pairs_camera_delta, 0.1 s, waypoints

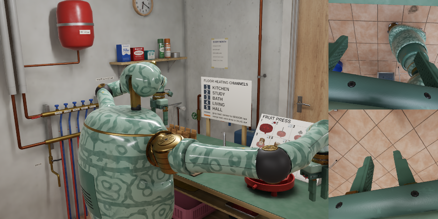R 497 278 1030, 4 98 21, 96 -10 25, 34. L -24 59 1687, 3 98 21, 51 17 -84, 110. Base. Camera 714, -3 -98 -21

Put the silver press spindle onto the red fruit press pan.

R: position x=+0 y=+0 z=+0 | L: position x=+0 y=+0 z=+0 | base forward=+3 left=+3 turn_left=+0.5
